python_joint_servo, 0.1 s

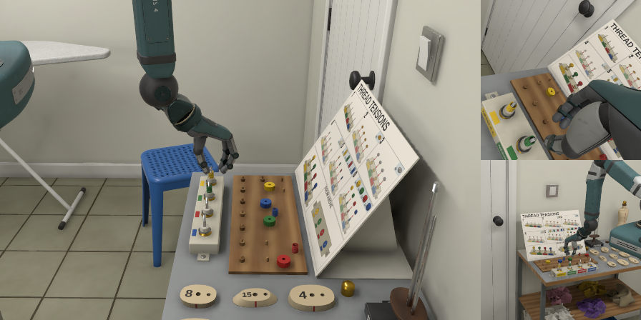R joints -7 53 127 -37 0, 500 69 114, 0 0 -100, 99 12 0, 21, tips 15 29 124, 21 65 126, 4 65 125. Torso joints 819. Camera 329 -836 615, 22 86 -46, 97 -25 0
arm.servo_j([-0.120, 0.927, 2.214, -0.650, -0.001])
arm.gripper.move(0.021)
arm.move_thumb(0.015, 0.029, 0.124)
arm.move_index(0.021, 0.065, 0.126)
arm.move_middle(0.004, 0.065, 0.125)
torso.move(0.819)

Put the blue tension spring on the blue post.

arm.servo_j([-0.060, 0.943, 2.099, -0.550, 0.000])
arm.gripper.move(0.022)
arm.move_thumb(0.015, 0.028, 0.124)
arm.move_index(0.021, 0.066, 0.126)
arm.move_middle(0.004, 0.064, 0.125)
